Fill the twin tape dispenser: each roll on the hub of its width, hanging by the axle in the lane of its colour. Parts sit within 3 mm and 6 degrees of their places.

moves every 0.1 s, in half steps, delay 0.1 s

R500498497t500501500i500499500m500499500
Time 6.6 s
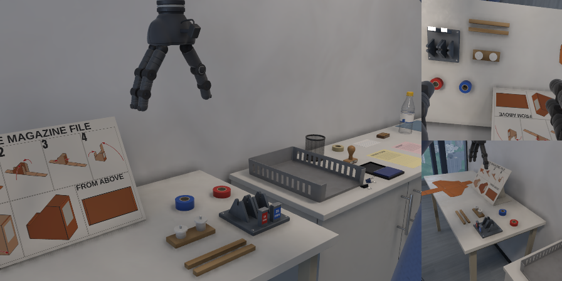C517 R475539474499600500422500438152t500408677i515590678m485590678e583437496

R501504498500506500500t500509500i500491500m500491500
R504514498500512500500t500512500i500488500m500488500
R508534499500522500500t500511499i500489499m500489499
R513556500502532501500t500508499i500490499m500490499
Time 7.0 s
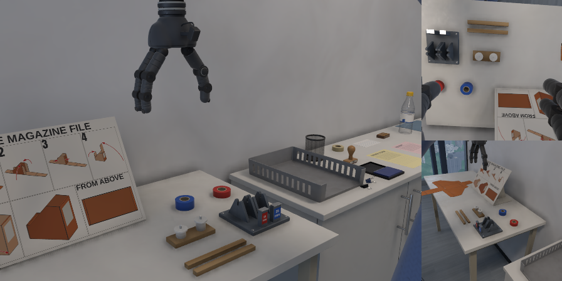C517 R475541474499600500418500443138t500419677i515579679m485579679e583438497

R520574501502538501500t500506500i500489500m500489500e498548550
R522582502499538502500t500506500i500488500m500488500e498552553
R523586504499538502500t500506500i500488500m500488500
R522586502499538502500t500507500i500488500m500488500
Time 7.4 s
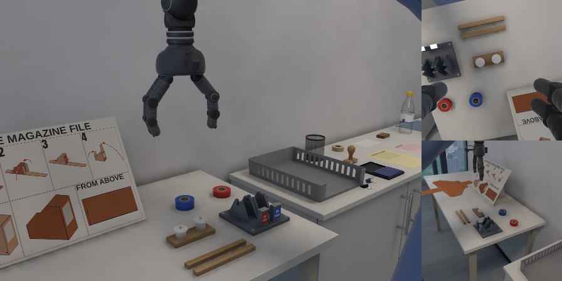C517 R479557475499600500406499467115t500428677i515565678m485565678e583447507

R522588502502538501500t500508500i500488500m500488500
R522588502502538501500t500509500i500488500m500488500e493558543
R522586502500538500500t500509500i500488500m500488500e494558539
R522586502499540502500t500509500i500488500m500488500e495562540
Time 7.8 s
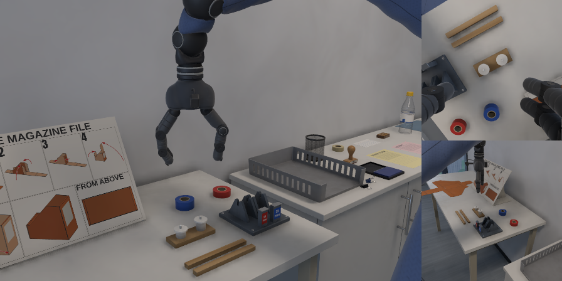C517 R484576476498600501400498494090t500437677i515551678m485551678e582460517

R519590503500540503500t500510500i500488500m500488500e494566539
R516588503500538503500t500510500i500488500m500488500e489566535
R514584499500538500500t500511500i500495500m500495500e486564530
R511574499500538500500t500512500i500496500m500496500e487560525
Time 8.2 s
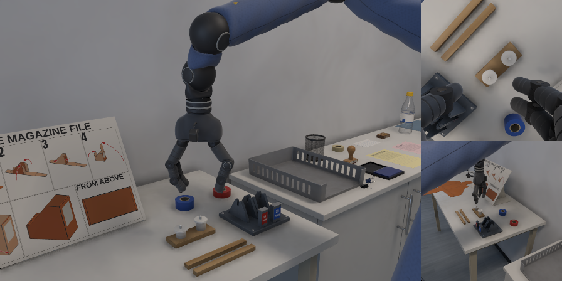C517 R487593477497600501402497520067t500448677i515538678m485538678e580472524

R507556498502532501500t500512500e490548518
R503534497500524503500t500502500i500497500m500497500e494534513
R500516497499516502500t500508498i500491498m500491498
R500504497500508500500t500503500i500498500m500498500
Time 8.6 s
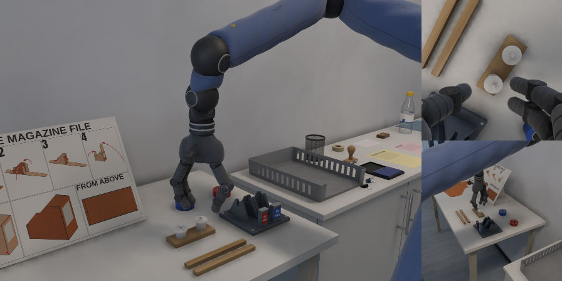C517 R489606478497600501410497544051t500460677i515533678m485533678e578482528

Rt500511498i500495499m500495499
Rt500501501i500504501m500504501
hold
hold
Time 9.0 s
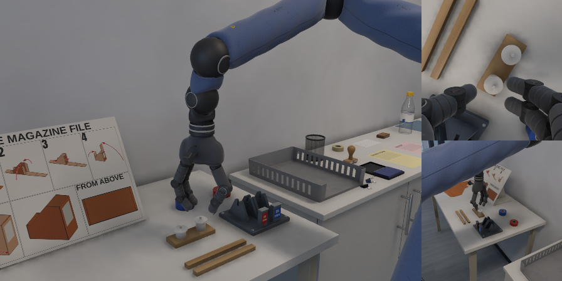C517 R489607478497600502411497546041t500467676i515531678m485531678e578483528

hold
R500496497
hold
hold
R500500497t500501500i500499500m500499500
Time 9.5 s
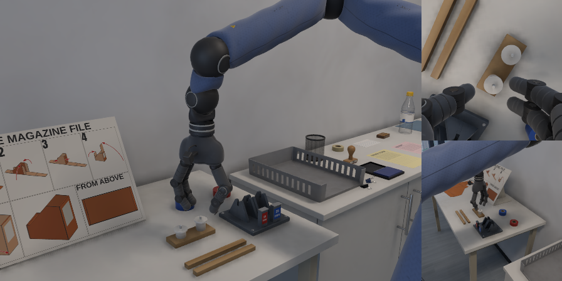C517 R489607478497600502411497546045t500465677i515533678m485533678e578483528

R500510500t500503500i500498500m500498500
R500524500t500507498i500495499m500495499
R499536502t500503500i500498500m500498500
R500540500t500499500i500500501m500500501
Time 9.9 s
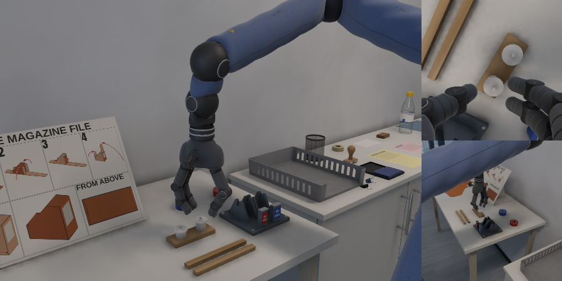C517 R489610478497600502411497546038t500470676i515530678m485530678e577485529

R501534498i500501501m500501501e493522505
R501520498i500501500m500501500
R500506497
hold
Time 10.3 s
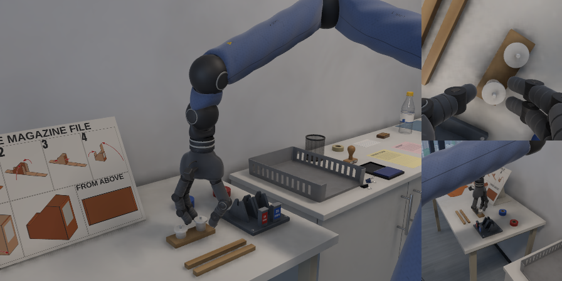C517 R489617479497600502411497546041t500468676i515531678m485531678e575489529

hold
hold
R498498499t500508500i500491500m500491500
Rt500512500i500488500m500488500
Rt500512500i500488500m500488500
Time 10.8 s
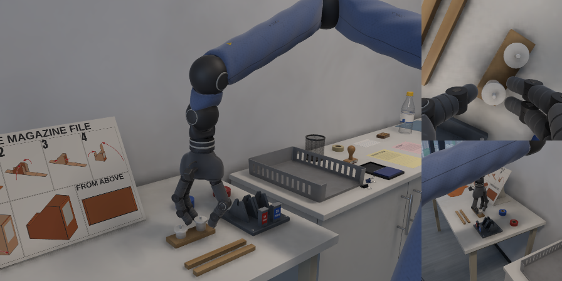C517 R489617479497600502411497546037t500469676i515529678m485529678e575489530

Rt500503499i500497499m500497499
Rt500507497i500495497m500495497
R501496498t500512495i500491496m500491496
R500486497t500513495
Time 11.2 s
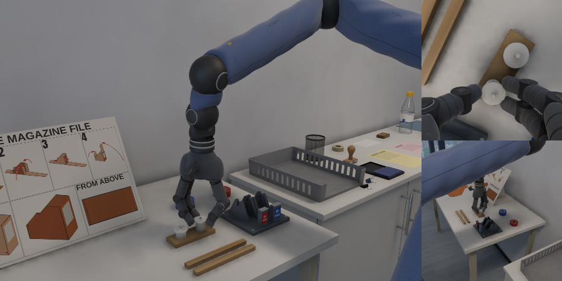C517 R489617479497600502411497546024t500476676i515523678m485523678e575489530

R498470499t500513495i500490497m500490497
R496448507
R492430522e523464498
R485432550500504500500e527464499
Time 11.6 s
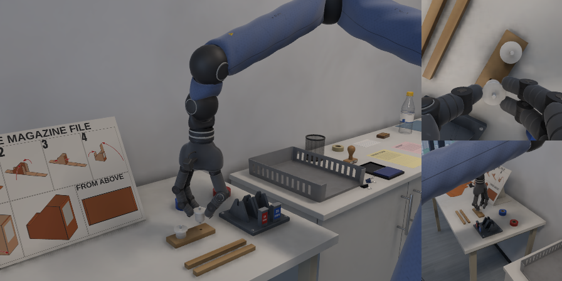C517 R488609480497600502411496545023t500477676i515523678m485522678e577486529

R476446576500506500500e524476502
R470470592e516492506
R466486597500504500500e508504506
R466500597500506500500e499514507
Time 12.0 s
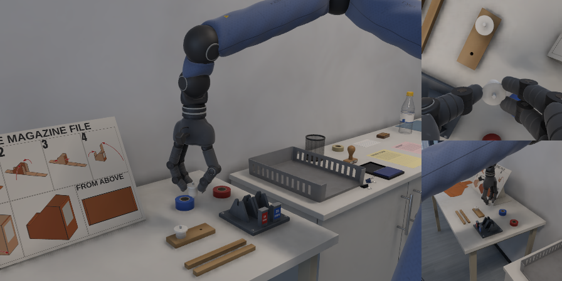C517 R484600494497600501412497548023t500477676i515523678m485522678e582480530

R469510594503506500500e495518506
R475524580503504500500e489526507
R481536560502504501500e488534508
R490536531502504501500
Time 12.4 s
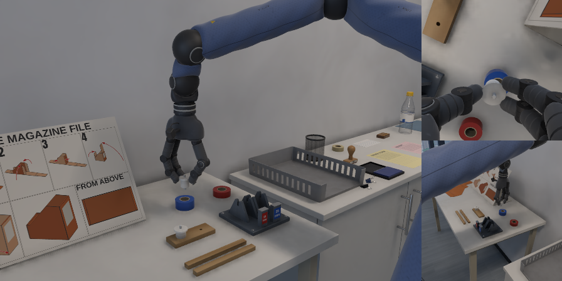C517 R477603515498600501414498551023t500477676i515523678m485522678e582483531

R496528507
R500512497
hold
R500498497502502501500
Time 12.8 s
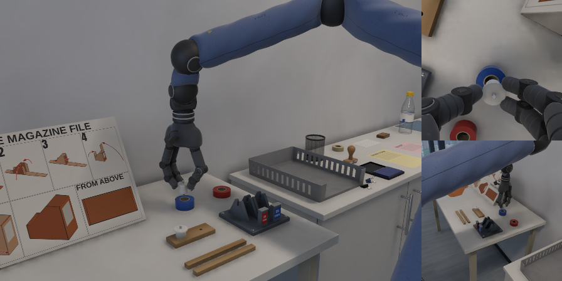C517 R476609518498600501415497552023t500477676i515523678m485522678e581487532

hold
hold
hold
R501502496
R503506497
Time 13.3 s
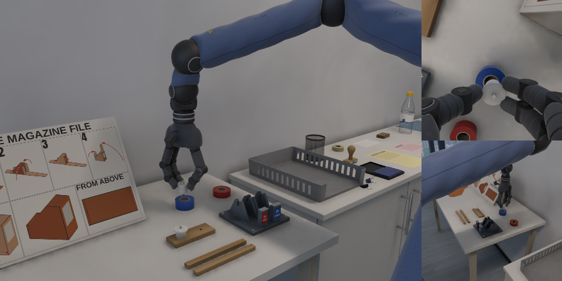C517 R476609518497600502415497553023t500477676i515523678m485522678e581487532

R504508498
R503508500
R501510498
R500510497
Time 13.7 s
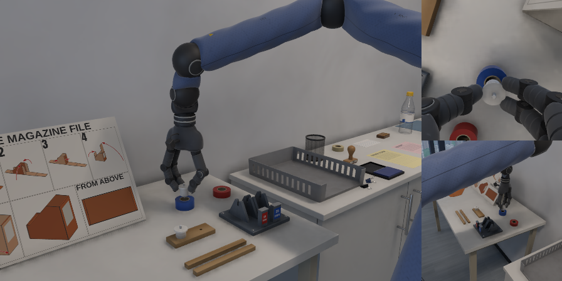C517 R477611518497600502415497553023t500477676i515523678m485522678e581489533

R500508497
R500506497
R500508497
R500510497
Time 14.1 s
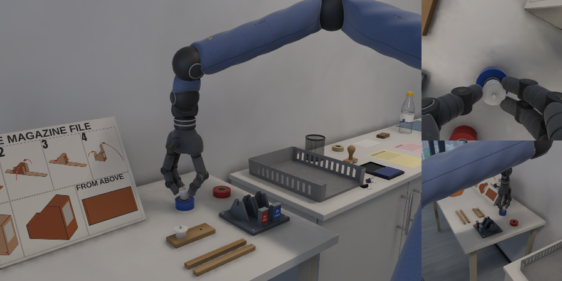C517 R477613518497600502415497553023t500477676i515523678m485522678e581490533

R500510497
R500508497
R500508497
R500508497
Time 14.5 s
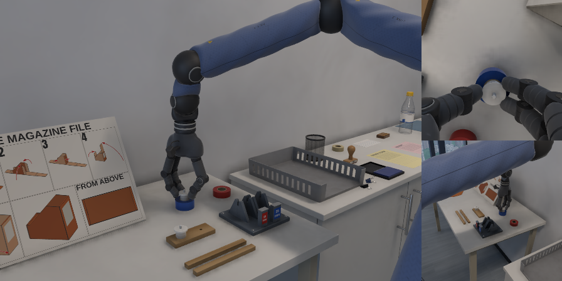C517 R477616518497600502415497553023t500477676i515523678m485522678e580492534

hold
hold
hold
Rt500506498i500495499m500495499
R500496497501500498500t500499500i500499500m500499500
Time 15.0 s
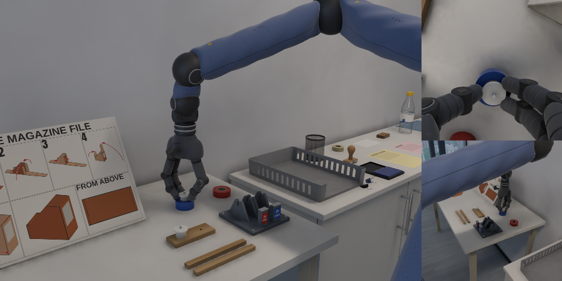C517 R477617518497600502415497553023t500477676i515523678m485522678e580493534

R497490495509500495500t500498500i500501500m500501500e471482476
R495488491517500488500t500498500i500503500m500503500
R493490486523500485500t500497500i500504500m500504500
R495498488523500485500t500492500i500508500m500509500
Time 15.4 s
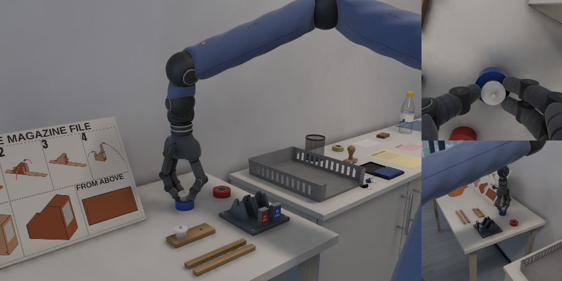C517 R476616518501600507415497553028t500474676i515524678m485524678e575489529

R493506489523500485500t500485500i500515500m500516500
R495512491520500485500t500484500i500517500m500517500
R496516492513500490500
R499516494t500494500
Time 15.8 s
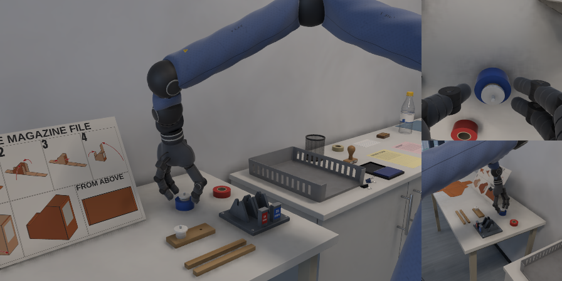C517 R475617516512597523415498553060t500458676i515541678m485541678e562487518

R503516500
R501516498
R500512497
R498506496
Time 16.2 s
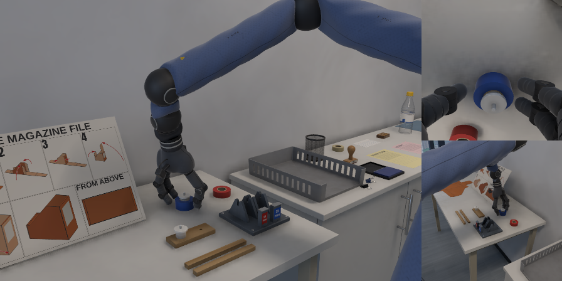C517 R476621516513596524415498553067t500454676i515544678m485544678e559490517

hold
R500498497
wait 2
R500498500t500508500i500492500m500492500
Rt500512500i500488500m500488500
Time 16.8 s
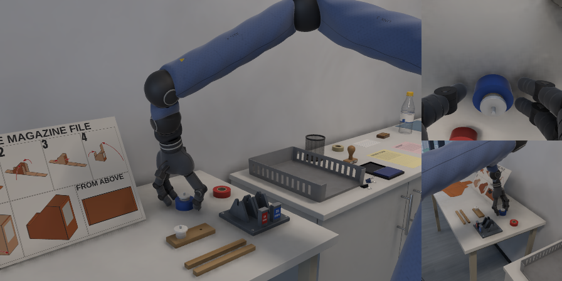C517 R475622516513596525415498553067t500454676i515544678m485544678e559491517

Rt500512500i500488500m500488500
R500500497t500512500i500488500m500488500
Rt500499500i500488500m500500499
Rt500503499i500499500m500496499
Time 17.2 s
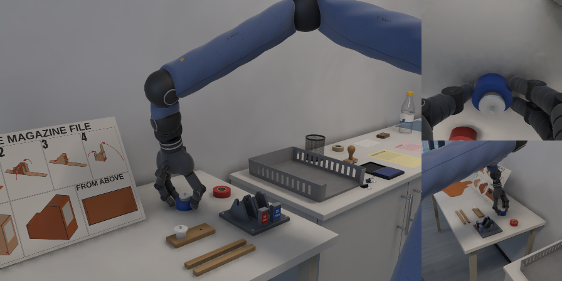C517 R475622516513596525415498553048t500464677i515532678m485536679e559491517

Rt500510497i500497498m500492497
Rt500517495i500494497m500488497
R500494497t500518495i500491497m500487497
R500484497t500516496m500486497
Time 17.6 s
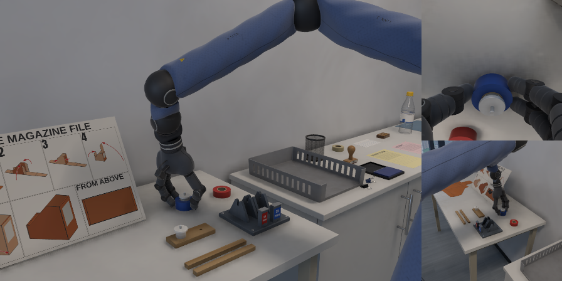C517 R475622516513596525415498553046t500465676i515531678m485536678e559491517

R501468498495500506500i500491498e521484512
R504454498488502511500e548476530
R509444502479504519500
R513440500475506524500
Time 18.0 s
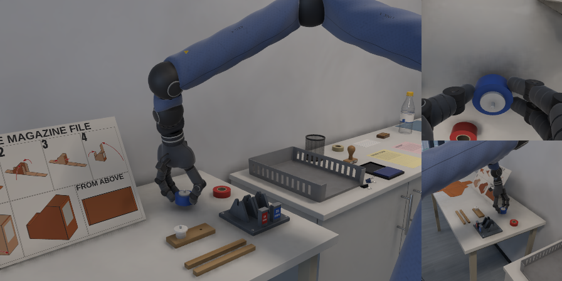C517 R475617516509597521415496553045t500466676i515530677m485536678e564487520

R520438501471508528500
R527440496471506528500
R535448495470506527500e633520574
R540454492470506527500e640530569
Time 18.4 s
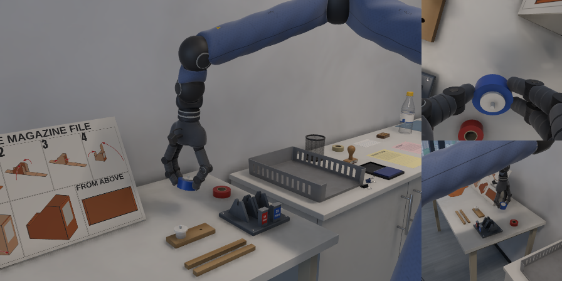C517 R479605516491600503419491558045t500466676i515530677m485536678e588486536

R547460490469506528500e648546569
R555468491470506530500e652556561
R559476492470506530500e653568554
R559484489470506527500
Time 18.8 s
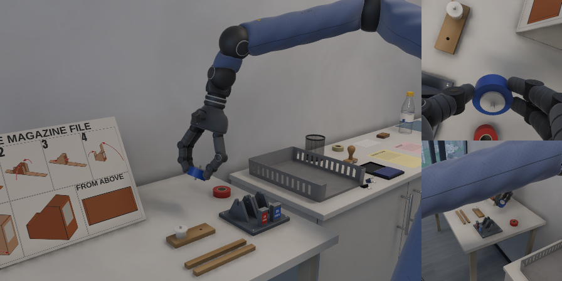C517 R488597514471594484424488563044t500466676i515530677m485536678e618493549

R560490487470506527500
R563496487469506528500
R564500488469506528500
R564502488470504530500e648588503
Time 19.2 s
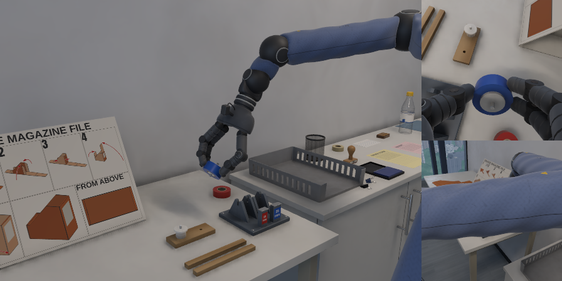C517 R500594512452582468429486570044t500466676i515530677m485536678e648508556

R563504487470504530500
R561504486470506530500
R561506486469506528500
R563510487469506528500
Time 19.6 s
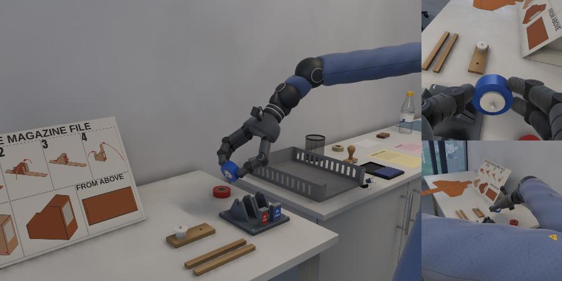C517 R513595509436563455435487575044t500466676i515530677m485536678e676525556

R560514487470506530500
R556520486470506530500e598568464
R542526490475504524500
R528528492482502519500
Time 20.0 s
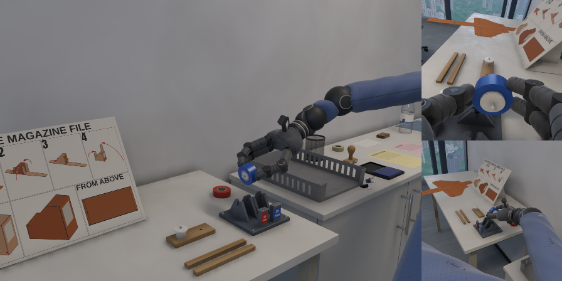C517 R524596507425542449440490579044t500466676i515530677m485536678e699540549

R512522495
R505516497
R500506497499500502500
hold
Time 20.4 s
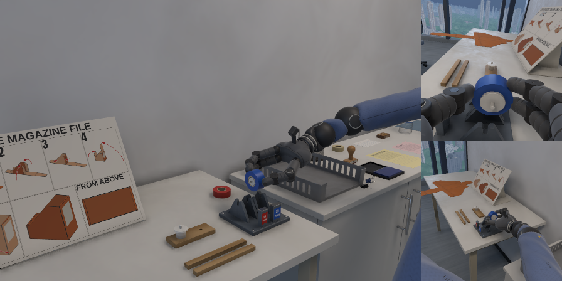C517 R529601506421528446442492581044t500466676i515530677m485536678e704546547

hold
R503498497
R504500495503500505500
R508502494505500512500
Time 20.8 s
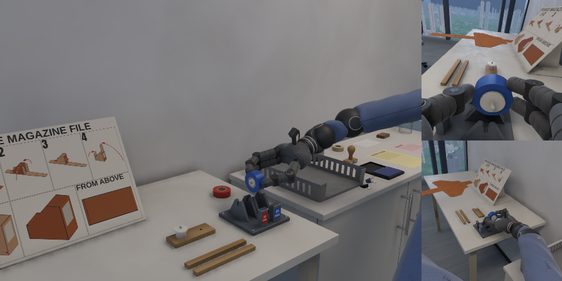C517 R529602506420527446442493581044t500466676i515530677m485536678e704547546

R507506495505500512500
R504508495505498509500
R500510497503498505500
R498510496
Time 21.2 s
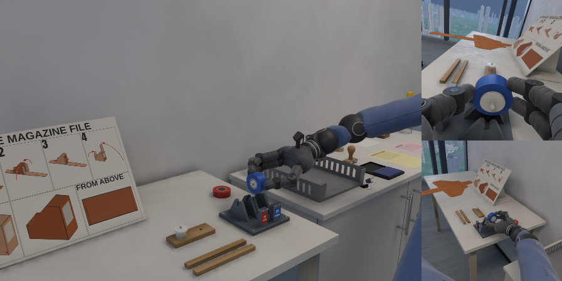C517 R530603505419523446443485581044t500466676i515530677m485536678e706549546

R498508496
R497506495
R495504496
R497504497
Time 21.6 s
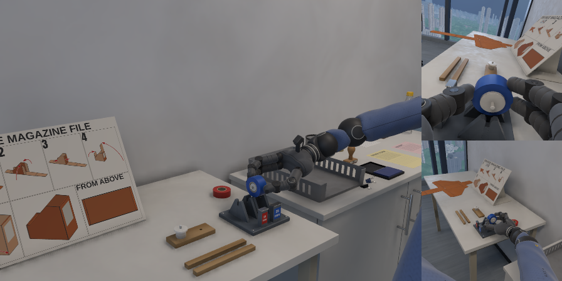C517 R530606505419523446442484580044t500466676i515530677m485536678e705550546

R500504497
R500506497
R500508497
R500510497
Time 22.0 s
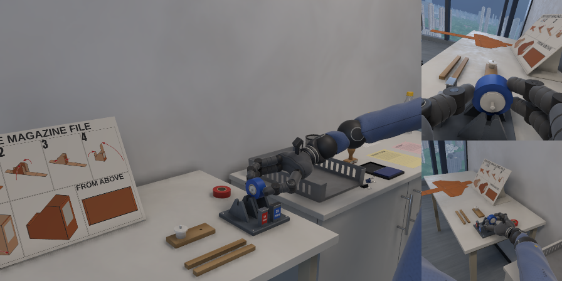C517 R529607505419523446442484580044t500466676i515530677m485536678e705551546

R501510498
R501508498
R501508498
R500510497
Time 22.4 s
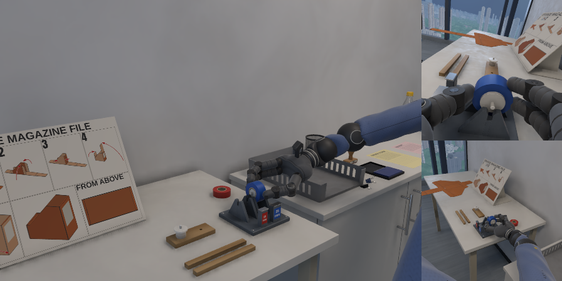C517 R529609505419523446442484580044t500466676i515530677m485536678e704552546

R500510497
R500508497e496498502
R500508497
R498508499
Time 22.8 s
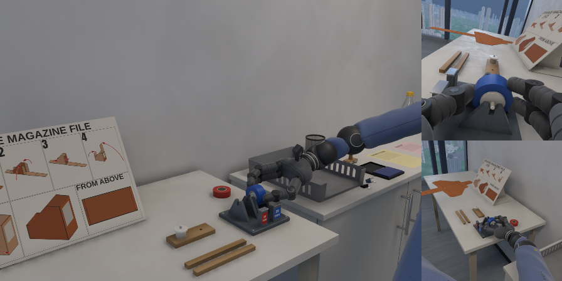C517 R530612505419523446442484580044t500466676i515530677m485536678e704552546

R500510497
hold
R500500497
hold
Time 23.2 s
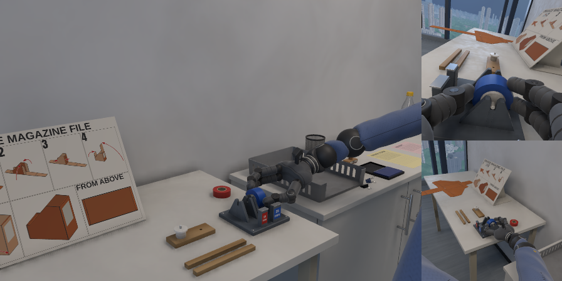C517 R530614505419523446442484580044t500466676i515530677m485536678e703553546

hold
Rt500508498i500496499m500492498
R500494497t500501500i500499500m500499500
R500490497t500499500i500501500m500501500
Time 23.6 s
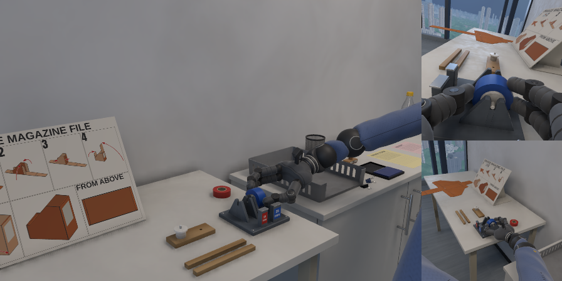C517 R529614505419523446442484580045t500466676i515530677m485537678e703553546

R501482498t500498500i500503500m500502500
R501470498t500497500i500504500m500504500
R501458498501500498500t500494500i500509500m500506500
R494446495507498495500t500494500i500508500m500503500
